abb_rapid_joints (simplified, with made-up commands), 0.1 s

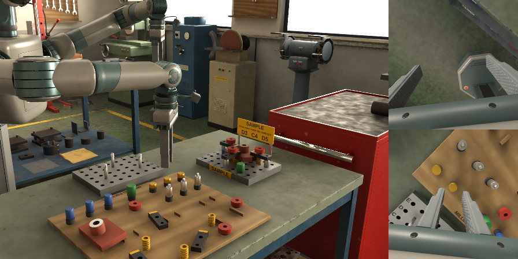R joints 100 47 -102 90 -83 86 -132, 657 -327 93, 0 0 -100, -9 -100 0, 35. L joints 118 46 -97 105 -68 98 -121, 556 259 273, 0 0 -100, 0 -100 0, 128. Torso joints 670. Base. Camera 784 -1407 540, -4 95 -31, 100 5 1
T_ROB_R: MoveAbsJ [100.2,46.9,-101.6,90.3,-83.1,85.6,-132.5], v10, fine, tool0;
T_ROB_R: g_MoveTo 34.9;
T_ROB_L: MoveAbsJ [118.5,46.4,-97.2,104.7,-67.7,98.0,-121.3], v10, fine, tool0;
T_ROB_L: g_MoveTo 128.0;
Set_torso [670.3];
Set_base [0.0,0.0,0.0];

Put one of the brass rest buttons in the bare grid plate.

T_ROB_R: MoveAbsJ [99.5,47.1,-101.7,90.7,-83.7,84.8,-132.3], v80, fine, tool0;
Set_base [0.0,0.1,0.0];
